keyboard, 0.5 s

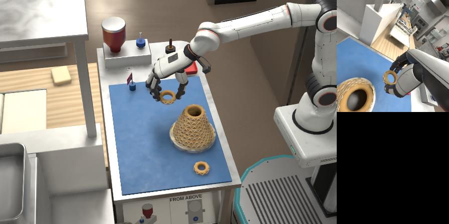R 14 1293 1364, -3 100 0, -100 -3 -6, 55, tips 21 26 177, 30 102 179, 5 103 178, -18 96 172, -39 98 155. Base. Camera 2384, 1 71 70, 100 -1 0

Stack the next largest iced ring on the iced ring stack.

> d83 r10 s54 e4 x15
